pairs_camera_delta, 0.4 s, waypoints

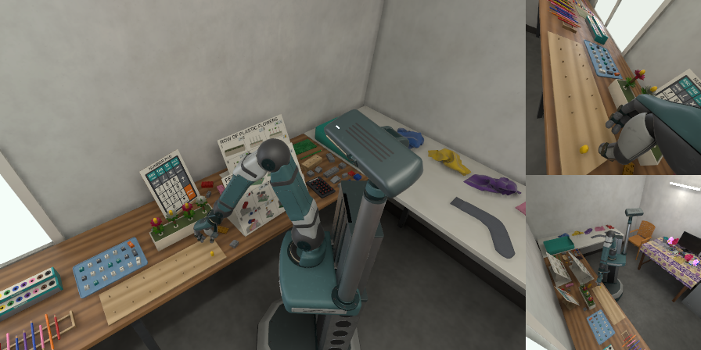R -236 273 1328, 11 76 64, -93 -14 32, 26, tips 15 26 124, 24 68 126, 7 68 126. Base. Camera 1192, -3 -75 -66

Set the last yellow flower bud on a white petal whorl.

position x=+11 y=+19 z=+11 rotation rx=-0.3 ry=+0.1 rz=-0.3 grip=-1 thumb thumb_x=+0 thumb_y=+0 thumb_z=+1 index index_x=+0 index_y=+0 index_z=+0 middle middle_x=+0 middle_y=-1 middle_z=+0 | base forward=+0 left=+0 turn_left=+0.0
